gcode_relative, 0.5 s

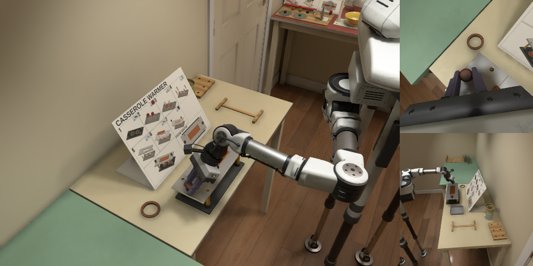R 693 354 117, 45 34 -83, 61 -79 0, 26. Base. Camera 454 1061 1011, 20 -72 -66, -97 -26 -1

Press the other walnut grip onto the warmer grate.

G91 G1 X-0.3 Y0.1 Z4.8 A0.0 B0.0 C0.0 S55.0
